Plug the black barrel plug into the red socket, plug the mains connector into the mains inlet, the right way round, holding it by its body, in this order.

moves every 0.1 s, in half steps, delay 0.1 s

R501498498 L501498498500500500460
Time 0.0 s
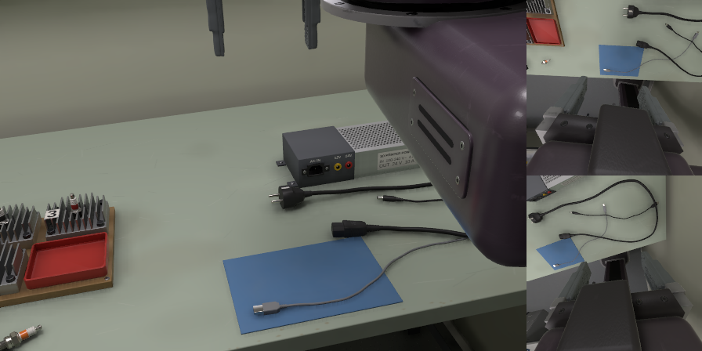C529 R585547430500600499600500507094e601435390 L499545412500600500600500507094e510427379

L507506502500496500460
L515516509500490500460
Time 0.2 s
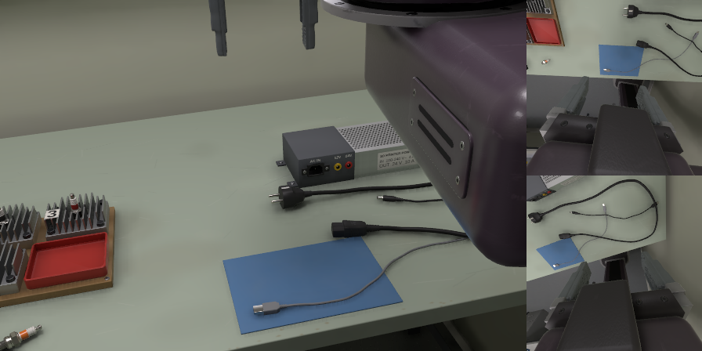C529 R585547430500600499600500507094e601435390 L500545412500600500600500509058e510428380

L528536519500482500474
L543556530500470500500
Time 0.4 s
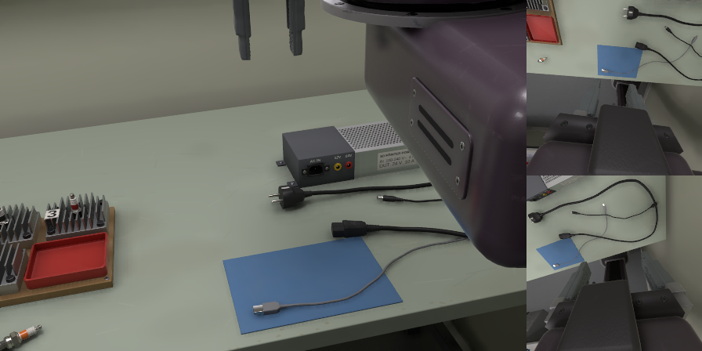C529 R585547430500600499600500507094e601435390 L502549414500600500599500515032e511431384

L553570538502462499500
L559578542502460499500
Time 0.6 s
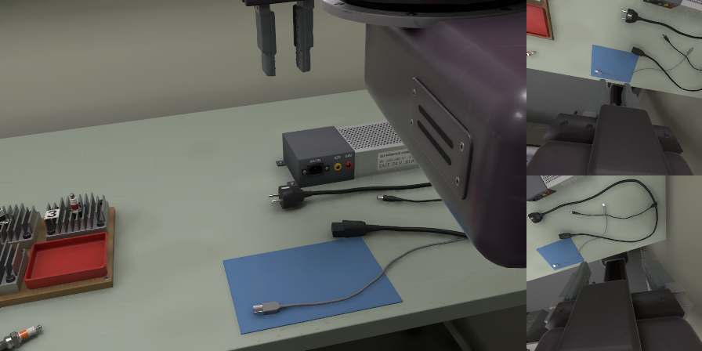C529 R585547430500600499600500507094e601435390 L508557419500600500596500529032e513437391

L561580544502458499500
L563580541502458499500
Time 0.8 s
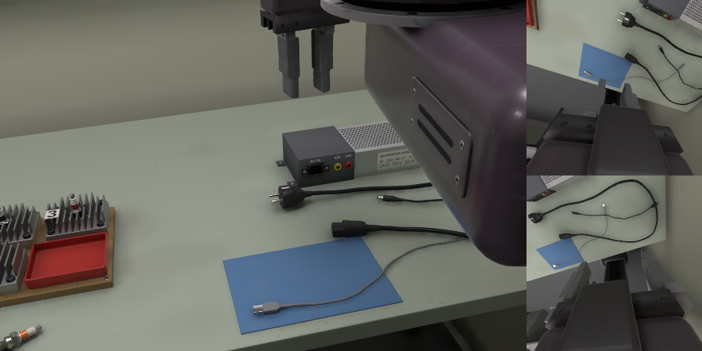C529 R585547430500600499600500507094e601434390 L515566424500600499590500544032e517445399

L561580542502458499500
L561582544504456499500
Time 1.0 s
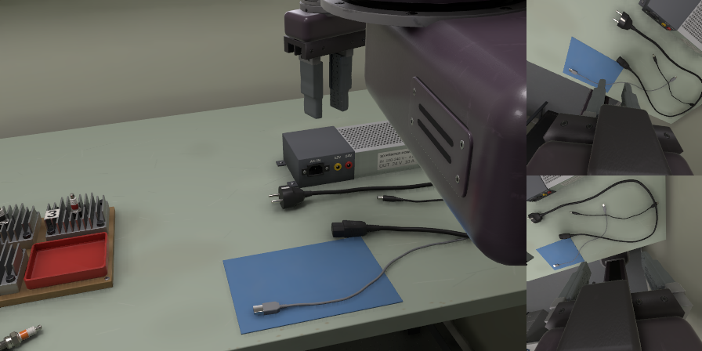C529 R585547430500600499600500507094e601434390 L521575429500600499581501558032e522453405

L561582544504456499500
L561580544502458499500
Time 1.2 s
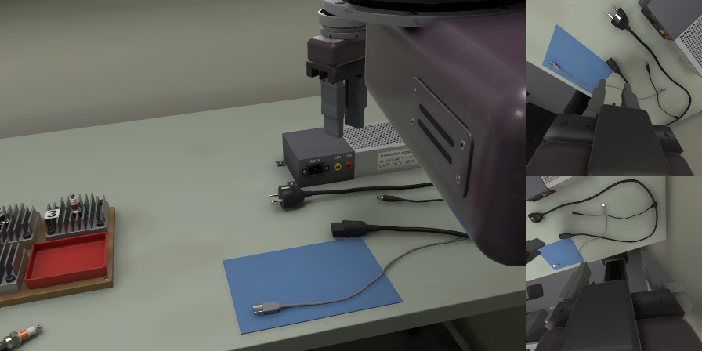C529 R585547430500600499600500507094e601434390 L528585434500600500570500571032e527463409

L559580544502458499500
L559582544504456499500
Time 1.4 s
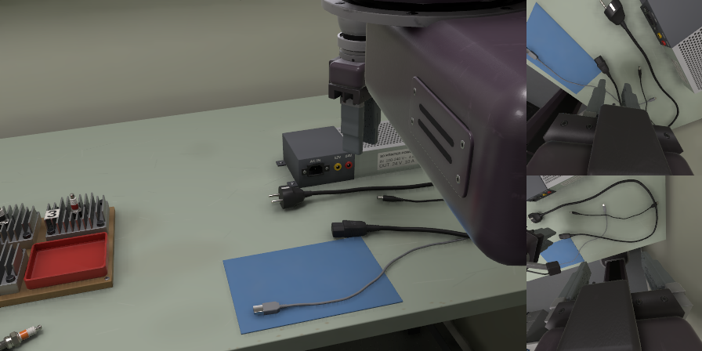C529 R585547430500600499600500507094e601434390 L535594439500600499558501581032e532473413

L557578543504458499500
L554574541504462499500
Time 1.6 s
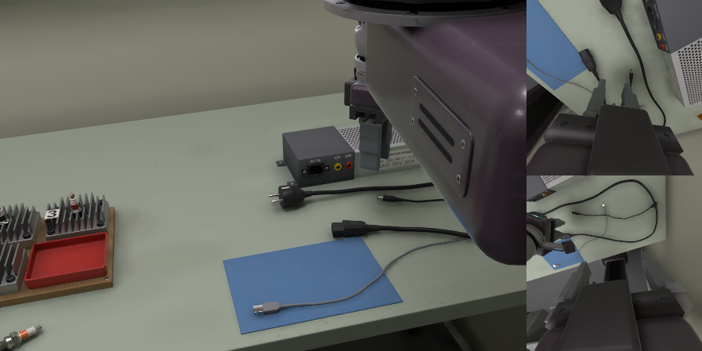C529 R585547430500600499600500507094e601434390 L541603444500600499544501590032e536483414

L544558534504468499500
L530538521502478499500
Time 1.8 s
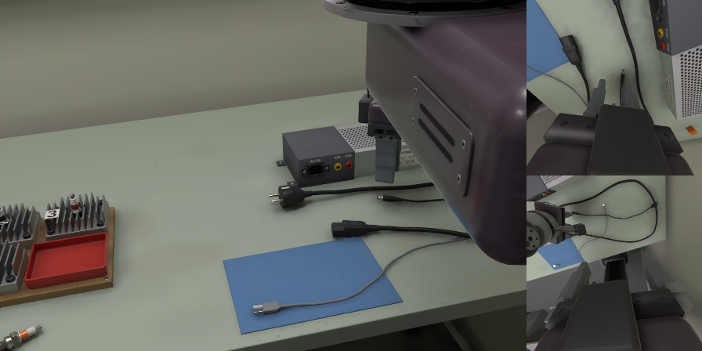C529 R585547430500600499600500507094e601434390 L546610448500600500532500595032e540492415

L517520510502488499500
hold
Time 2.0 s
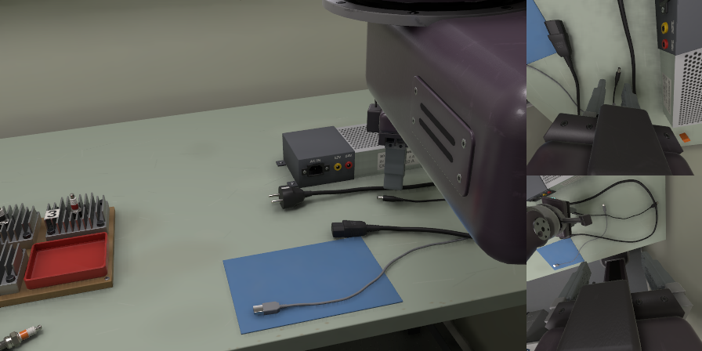C529 R585547430500600499600500507094e601434390 L548613449500600500527500596032e541496415

hold
hold
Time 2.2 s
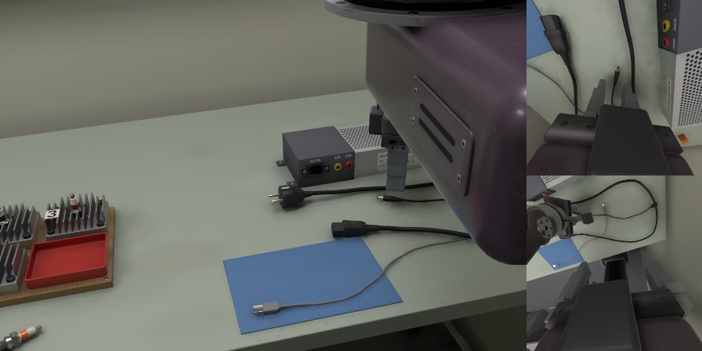C529 R585547430500600499600500507094e601434390 L548613449500600500527500596032e541496415

L500498500
hold
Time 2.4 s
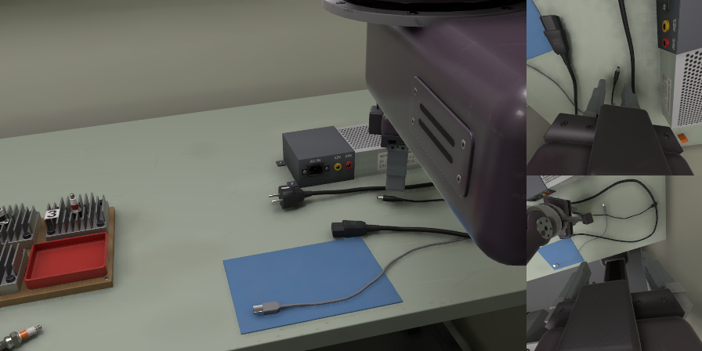C529 R585547430500600499600500507094e601434390 L548613449500600500527500596032e541496415

hold
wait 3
L499496496
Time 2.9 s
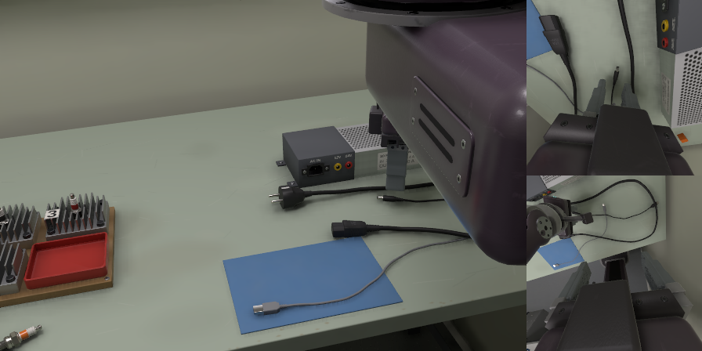C529 R585547430500600499600500507094e601434390 L548613449500600500527500596032e541496415

hold
hold
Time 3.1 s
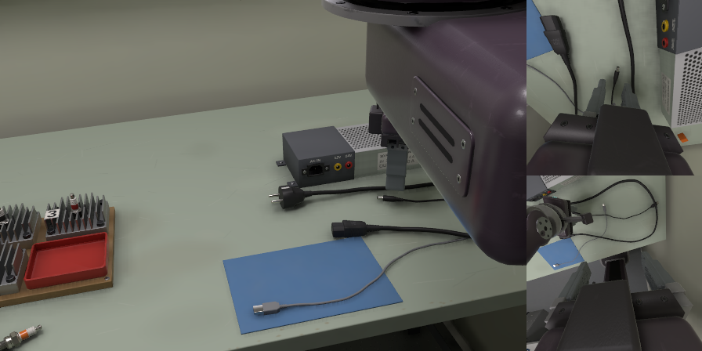C529 R585547430500600499600500507094e601434390 L548612449500600501527500596032e541495415

L499500498
L500510500
L498522501
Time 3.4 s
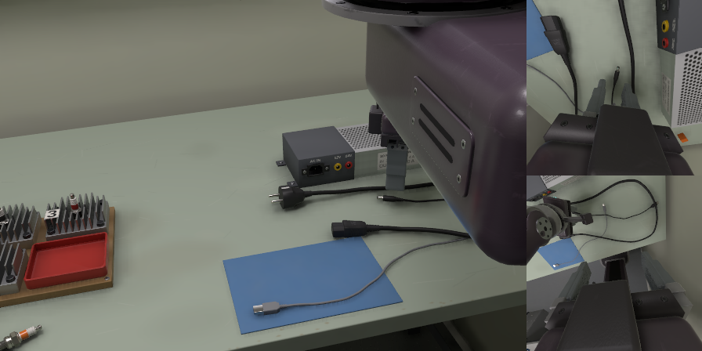C529 R585547430500600499600500507094e601434390 L548613449500600501527500596032e541497415

L498530501
L498530501
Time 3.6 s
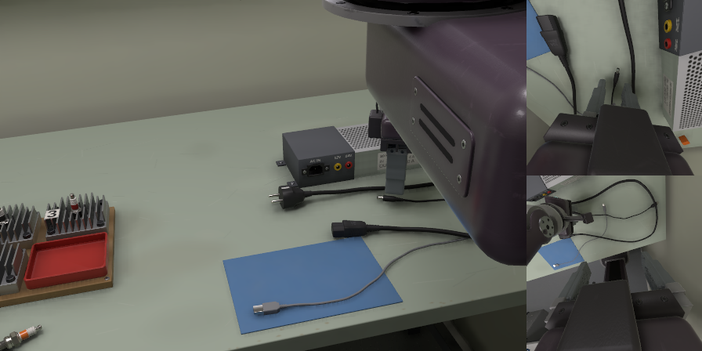C529 R585547430500600499600500507094e601434390 L548616449500600500527500596032e540500414

L500526500
L499520498500500500468
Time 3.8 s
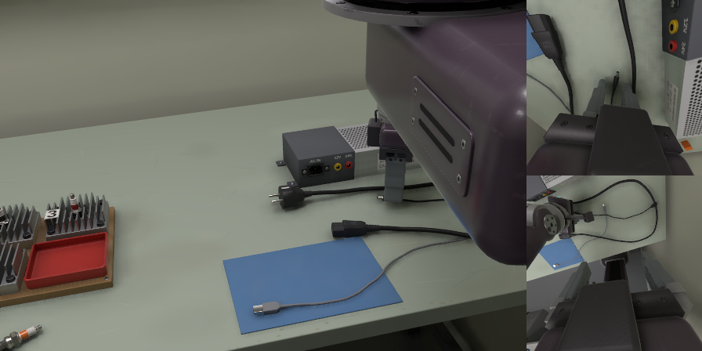C529 R585547430500600499600500507094e601434390 L548620450500600500527500596032e540504414

L499510498
hold
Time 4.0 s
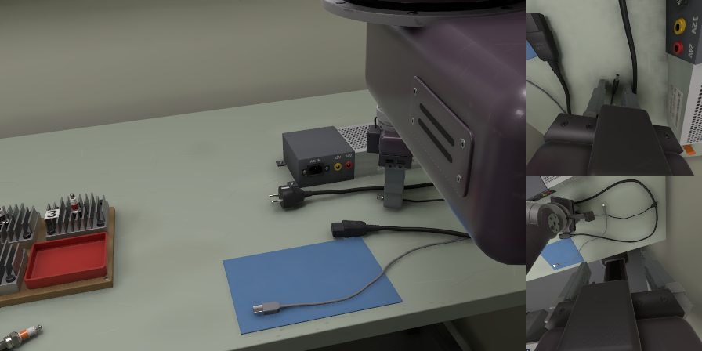C529 R585547430500600499600500507094e601434390 L548622450500600500527500596008e540506414

hold
hold
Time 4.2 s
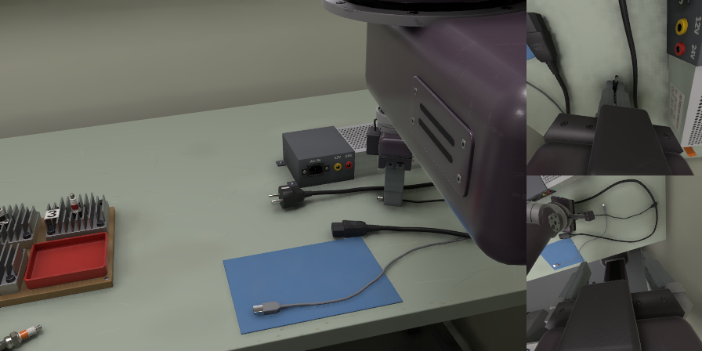C529 R585547430500600499600500507094e601434390 L548622450500600500527500596008e540506414

hold
L501486498
L499474498500504500500
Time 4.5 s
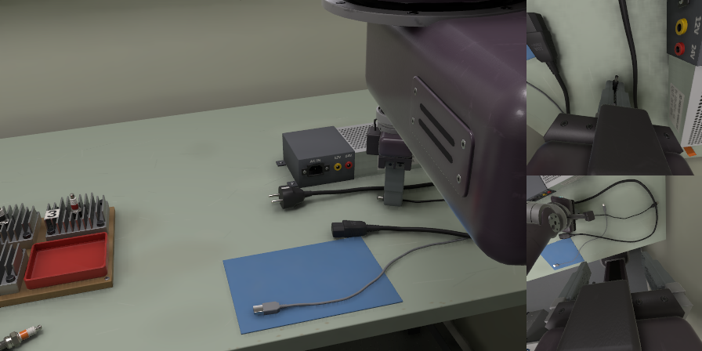C529 R585547430500600499600500507094e601434390 L548622450500600500527500596008e540504414

L490466503499524498500
L479464506499548498500
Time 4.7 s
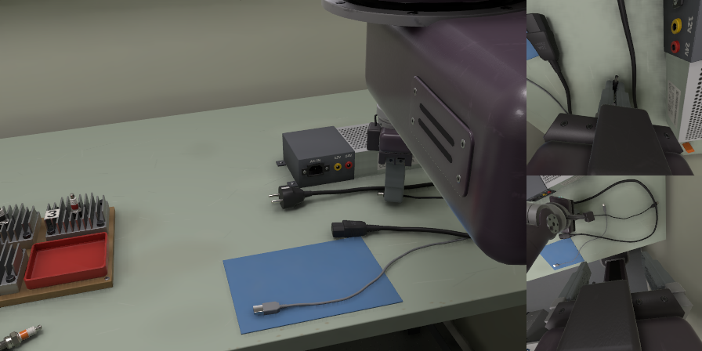C529 R585547430500600499600500507094e601434390 L548618450500600500531500595008e539501415

L472476510500566500500
L466492511500576500500
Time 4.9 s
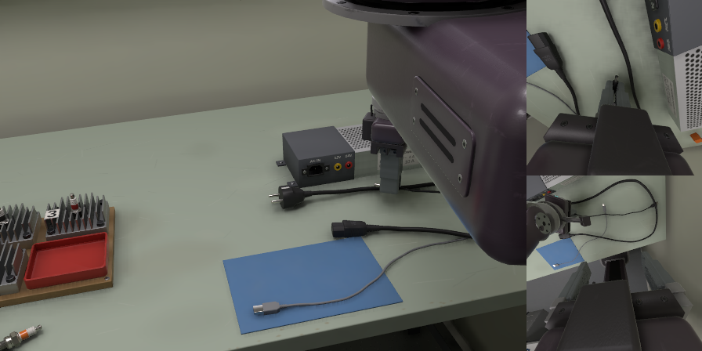C529 R586547430500600499600500507094e601434390 L545615451501600501551499586008e537498415

L464498514500580500500
L466500513501580502500
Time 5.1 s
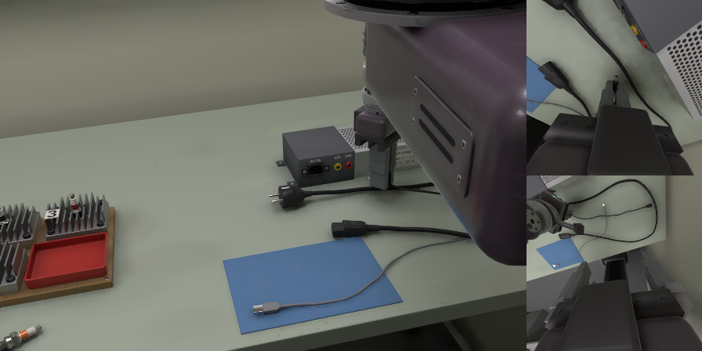C529 R585547430500600499600500507094e601434390 L541614453501600500574499567008e534499416

L472502512501568502500
L476500512500552500500
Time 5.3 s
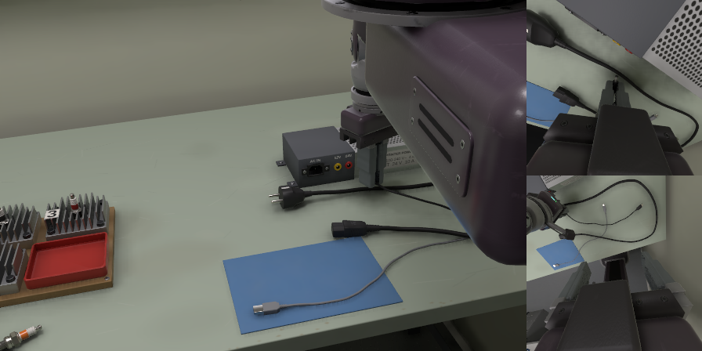C529 R585547430500600499600500507094e601434390 L537615454501600500591499542008e532500416

L483498515500532500500
L490498515500518500500
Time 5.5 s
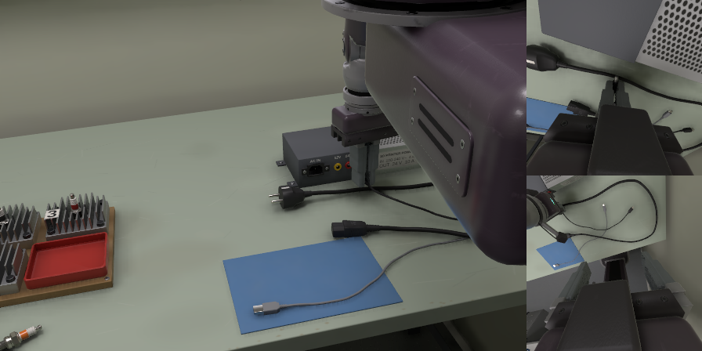C529 R585547430500600499600500507094e601434390 L535615456501600500597499526008e531501416

L494498516
L497498513
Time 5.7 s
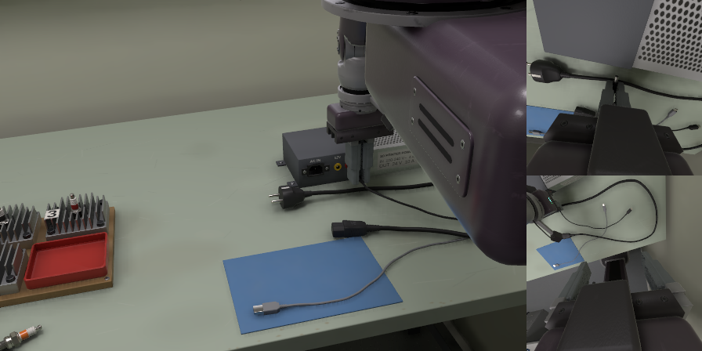C529 R585547430500600499600500507094e601434390 L534615458501600500598499521008e530503416

L500496508
L500498500
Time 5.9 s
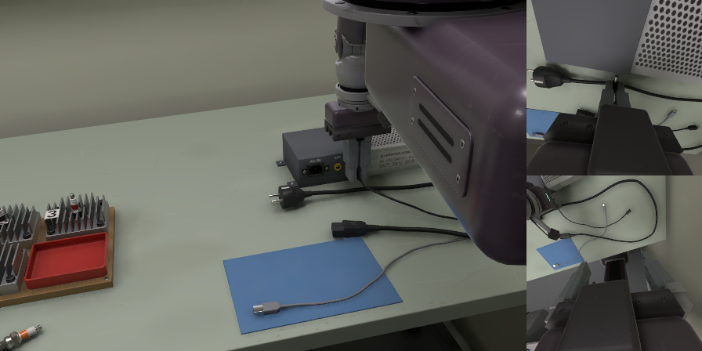C529 R585547430500600499600500507094e601434390 L534615459501600500598499521008e530504416

hold
hold
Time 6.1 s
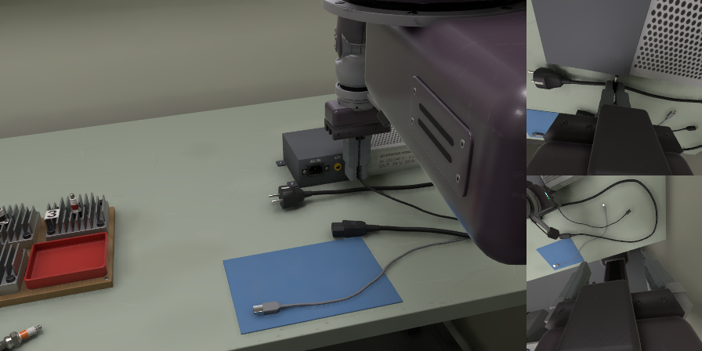C529 R585547430500600499600500507094e601434390 L534615460501600500598499521008e530504416

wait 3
L501498502
L500498506
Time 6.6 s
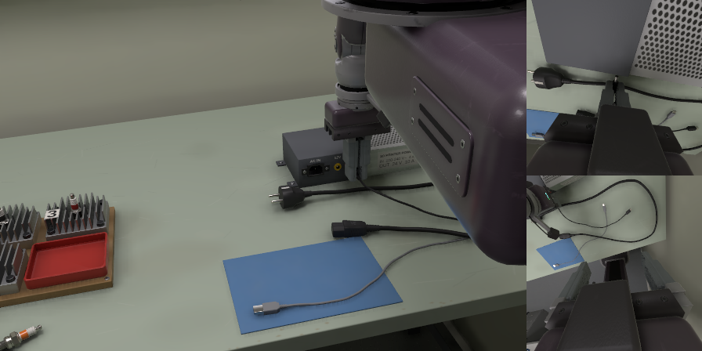C529 R585547430500600499600500507094e601434390 L534615460501600500598499521008e530504416

L500498506
L498498507502500501500
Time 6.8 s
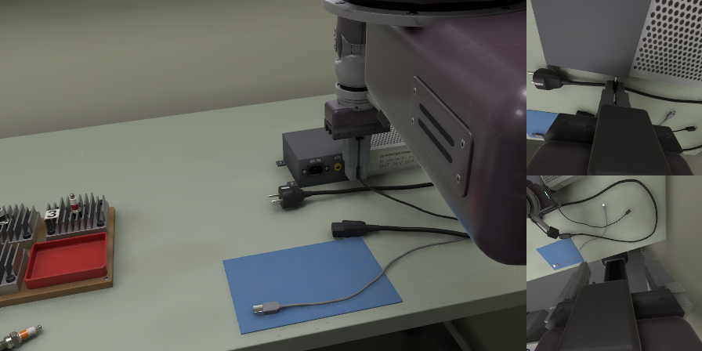C529 R585547430500600499600500507094e601434390 L534615461501600500598499521008e530505416

L498500507
L499500504
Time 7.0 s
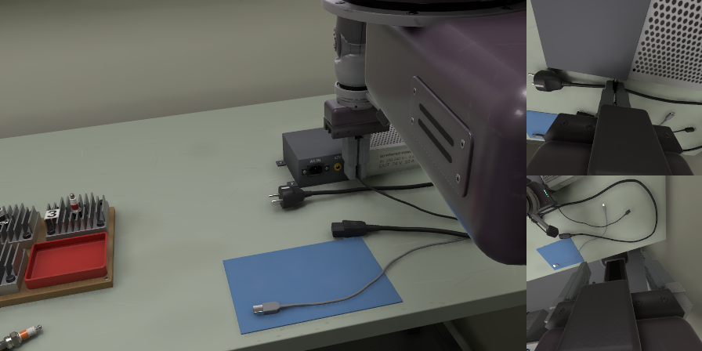C529 R585547430500600499600500507094e601434390 L534615462500600501598500521008e530505416

L499498504
L498498507
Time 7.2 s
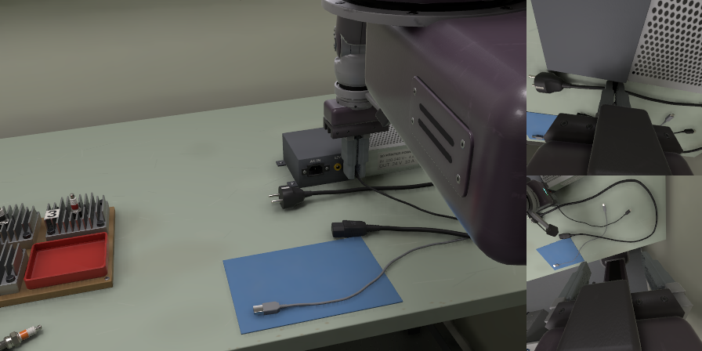C529 R585547430500600499600500507094e601434390 L534615462500600501598500521008e530506416

hold
hold
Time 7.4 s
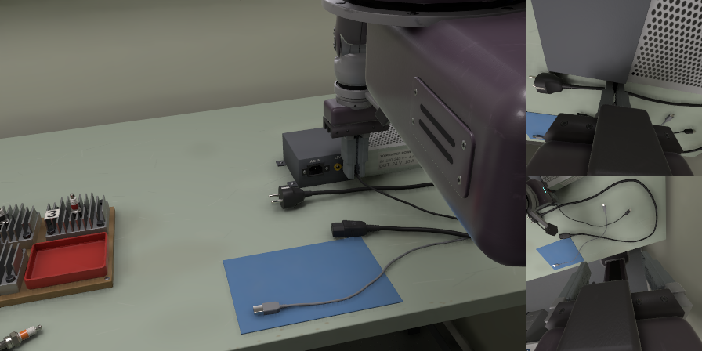C529 R585547430500600499600500507094e601434390 L533615462500600500598500521008e530507416

hold
L498498507
L497498513
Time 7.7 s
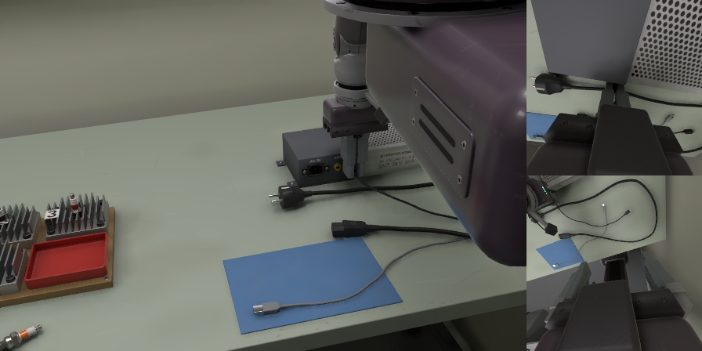C529 R585547430500600499600500507094e601434390 L533615463500600500598500521008e530507416

L496498518
L496498518
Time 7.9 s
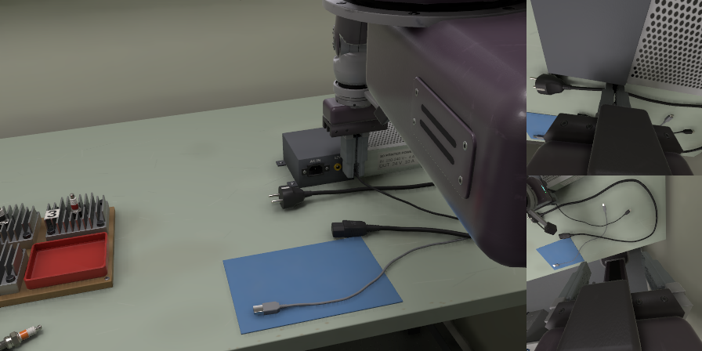C529 R586547429500600499600500507094e601435390 L533615463500600499598500521008e529509416

L496498518
hold
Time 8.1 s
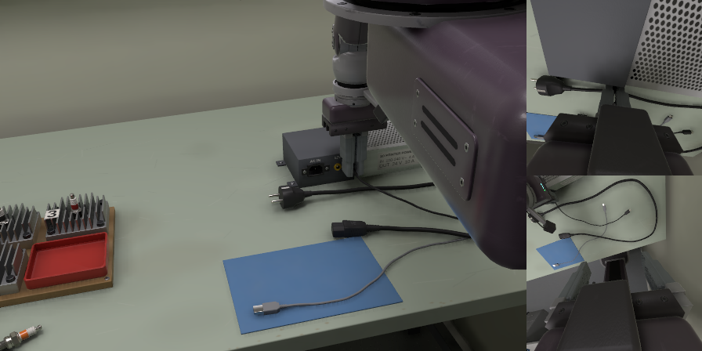C529 R585547429500600499600500507094e601435390 L533615464500600499598500521008e529509416

hold
L499498504
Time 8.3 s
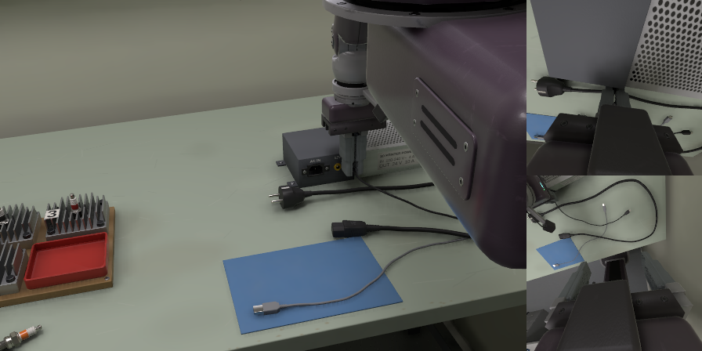C529 R586547429500600499600500507094e601435390 L533615464500600499598500521008e529510416

L499498498
L501498496
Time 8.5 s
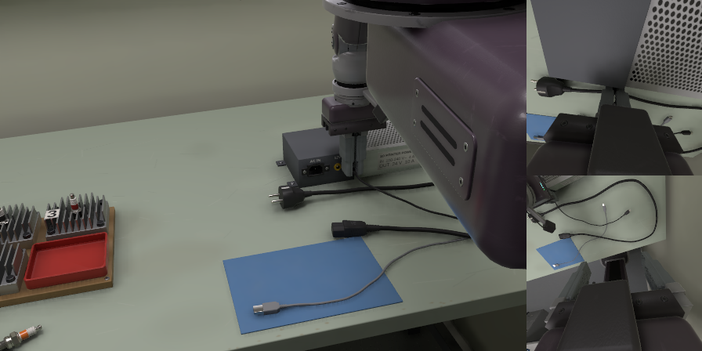C529 R585547430500600499600500507094e601435390 L533615464500600500598500521008e529508416

hold
hold
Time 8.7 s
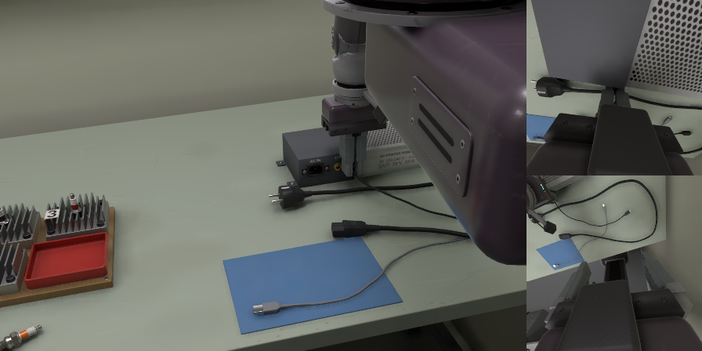C529 R585547430500600499600500507094e601435390 L533615464500600501598500521008e529507416

hold
hold
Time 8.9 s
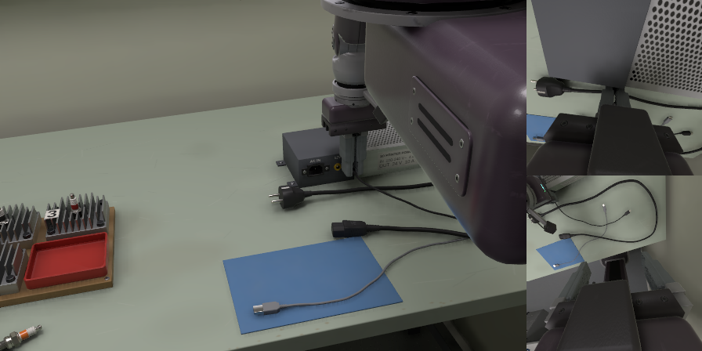C529 R585547430500600499600500507094e601434390 L533615464500600501598500521008e529507416

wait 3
L501498496500500500516
hold
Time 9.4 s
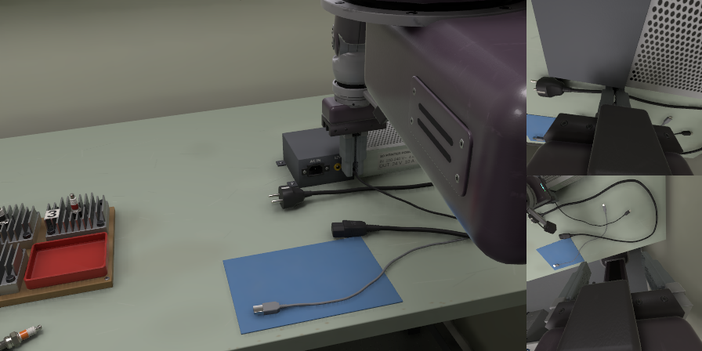C529 R585547430500600499600500507094e601434390 L533615464500600501598500521008e530507416

hold
hold
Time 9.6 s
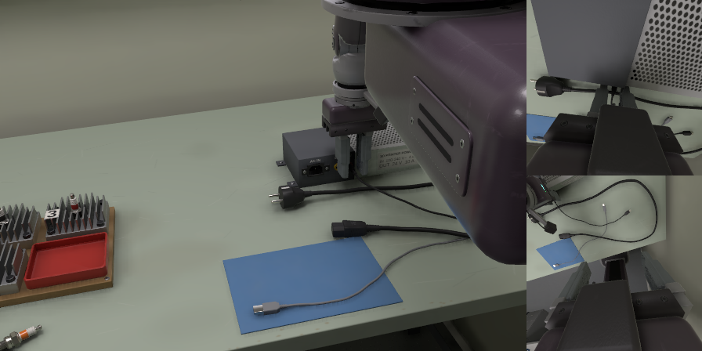C529 R585547430500600499600500507094e601434390 L533615464500600501598500521024e530507416

L500498500
hold
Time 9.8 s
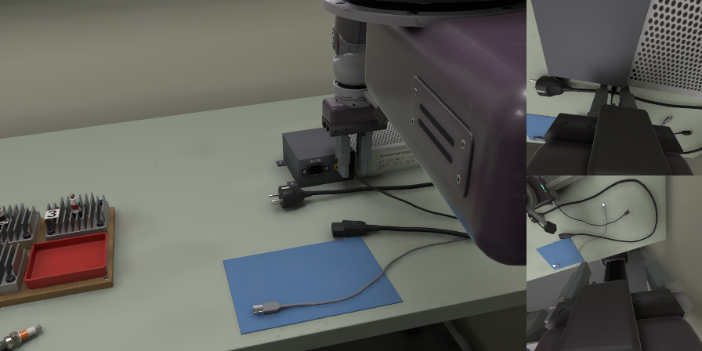C529 R585547430500600499600500507094e601434390 L533615464500600501598500521024e530508416

hold
hold
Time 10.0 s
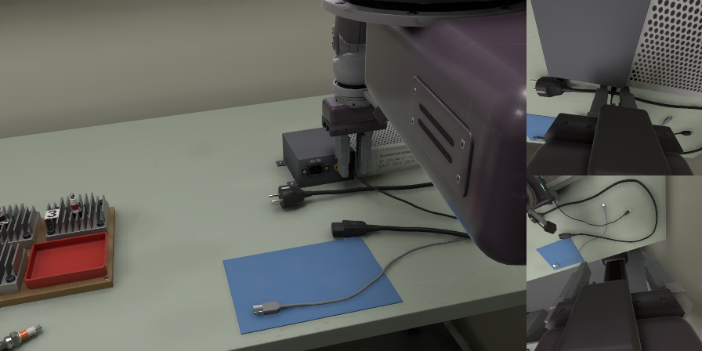C529 R585547430500600499600500507094e601434390 L533615464500600501598500521024e530508416

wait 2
L500498500
hold
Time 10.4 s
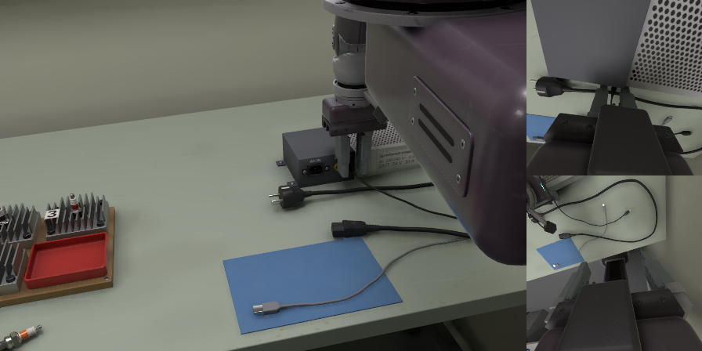C529 R585547430500600499600500507094e601434390 L533615464500600501598500521024e530508416

hold
hold
L501484496
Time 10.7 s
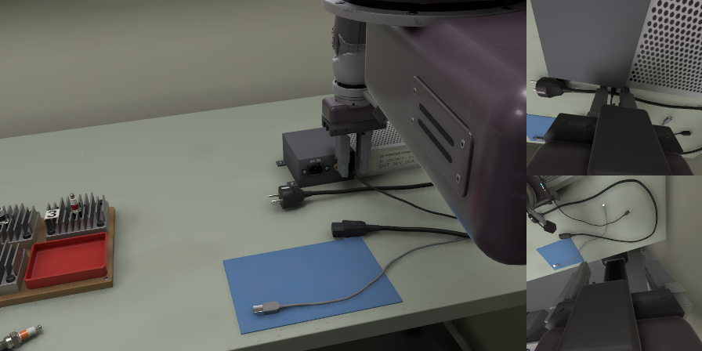C529 R585547430500600499600500507094e601434390 L533615464500600501598500521024e529508416

L502468491500498500524
L501454481500490500500
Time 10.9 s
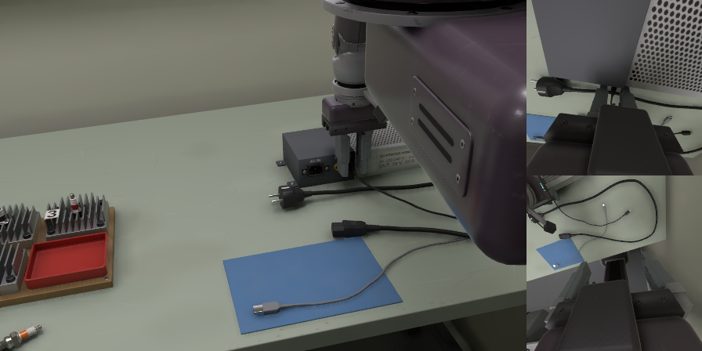C529 R585547430500600499600500507094e601434390 L533613464500600501598500521025e530503416

L500448467500476500500
L497468449498452499500
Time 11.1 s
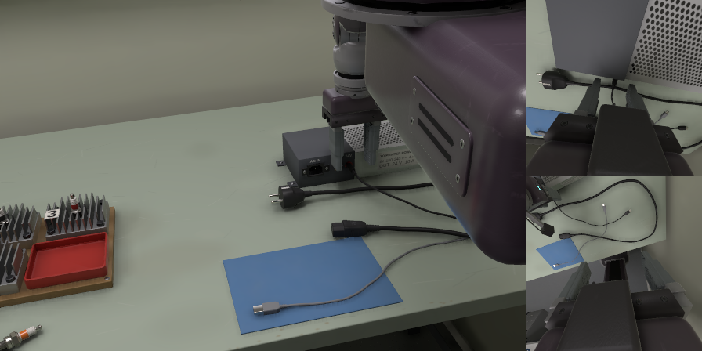C529 R585547430500600499600500507094e601434390 L533608462500600501596500527048e530495417

L495494433498432499500
L493510427498422501500
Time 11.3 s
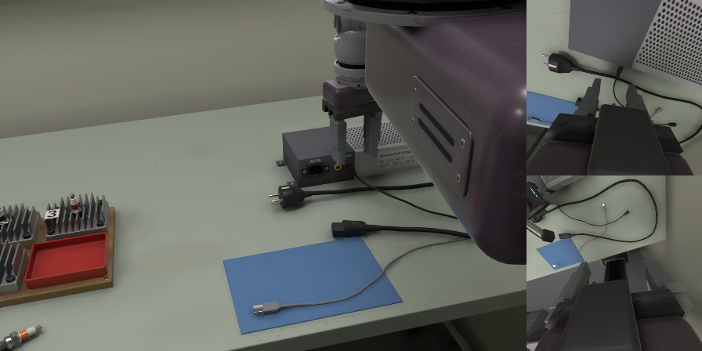C529 R585547430500600499600500507094e601434390 L533606455501600501588499547048e529490416

L493514427498420501500
L494514429499422498500
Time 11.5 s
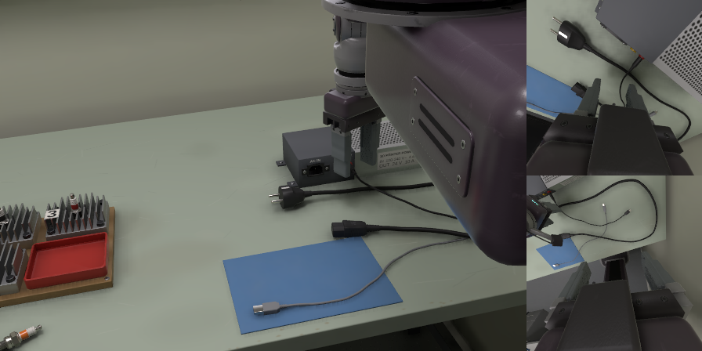C529 R585547430500600499600500507094e601434390 L532607448500600500570500571048e529488415

L492514430499422498500
L493514434498426501500
